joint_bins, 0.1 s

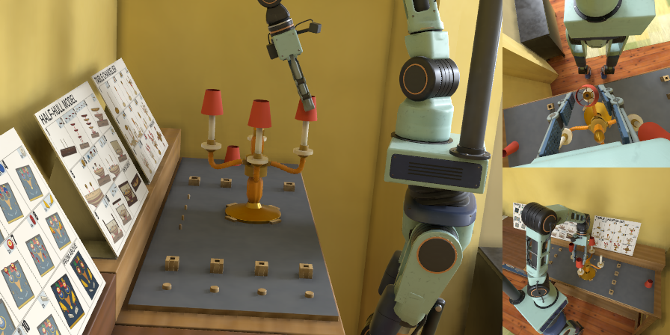R joints 37 14 44 115 -13 79 -2, 327 -19 1129, -38 -11 -92, -27 96 0, 57. Torso joints 440. Base. Camera 8 1759 1418, 24 -94 -26, -96 -26 6

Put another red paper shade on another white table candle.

128 128 128 128 128 128 128 119 128 128 128 128
